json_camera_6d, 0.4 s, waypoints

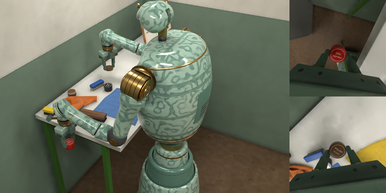R -227 -189 1995, 0 82 57, 77 -36 53, 53. L -383 227 1585, 1 82 57, 47 -50 72, 53. Base. Camera 1075, 0 -82 -57
{"right": {"position": [-0.227, -0.189, 1.995], "rotation": [-0.640, -0.439, 0.631, 0.769, -0.361, 0.528], "gripper": 0.053}, "left": {"position": [-0.383, 0.227, 1.585], "rotation": [-0.881, -0.264, 0.393, 0.473, -0.503, 0.723], "gripper": 0.053}, "base": [0.000, 0.000, 0.000]}

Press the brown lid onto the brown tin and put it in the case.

{"right": {"position": [-0.226, -0.189, 1.994], "rotation": [-0.637, -0.437, 0.635, 0.771, -0.359, 0.526], "gripper": 0.043}, "left": {"position": [-0.383, 0.227, 1.585], "rotation": [-0.881, -0.264, 0.393, 0.473, -0.503, 0.723], "gripper": 0.043}, "base": [0.000, 0.000, 0.000]}
